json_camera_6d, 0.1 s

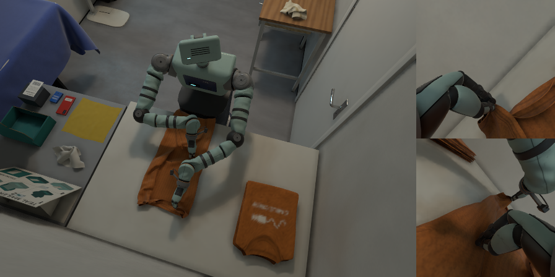R -86 100 1386, -2 58 81, -9 81 -58, 0, tips 10 40 102, 17 35 103, 2 40 105. L -164 340 1212, -15 79 59, 25 -55 80, 0, tips 12 -34 104, 18 -40 105, 5 -36 103. Base. Camera 1315, 1 -42 -91
{"right": {"position": [-0.086, 0.100, 1.386], "rotation": [0.996, 0.083, -0.032, -0.086, 0.807, -0.584], "gripper": 0.000, "thumb": [0.010, 0.040, 0.102], "index": [0.017, 0.035, 0.103], "middle": [0.002, 0.040, 0.105]}, "left": {"position": [-0.164, 0.340, 1.212], "rotation": [-0.958, -0.262, 0.114, 0.246, -0.552, 0.797], "gripper": 0.000, "thumb": [0.012, -0.034, 0.104], "index": [0.018, -0.040, 0.105], "middle": [0.005, -0.036, 0.103]}, "base": [0.000, 0.000, 0.000]}

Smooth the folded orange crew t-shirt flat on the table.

{"right": {"position": [-0.086, 0.100, 1.387], "rotation": [0.996, 0.083, -0.033, -0.086, 0.808, -0.583], "gripper": 0.000, "thumb": [0.016, 0.058, 0.093], "index": [0.015, 0.023, 0.096], "middle": [0.004, 0.032, 0.100]}, "left": {"position": [-0.171, 0.346, 1.210], "rotation": [-0.958, -0.263, 0.112, 0.246, -0.561, 0.790], "gripper": 0.001, "thumb": [0.015, -0.057, 0.092], "index": [0.016, -0.024, 0.097], "middle": [0.004, -0.031, 0.100]}, "base": [0.000, 0.000, 0.000]}
